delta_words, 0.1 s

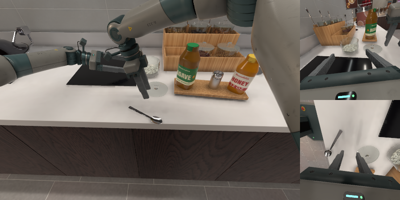R -14 373 449, 29 96 -3, 11 0 99, 50. L -143 350 656, 93 28 22, 23 0 -97, 128. Camera 433, 0 69 73, 100 0 0

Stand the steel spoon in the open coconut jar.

R left 16 down 3 near 28 cw 11 tipleft 3 L down 1
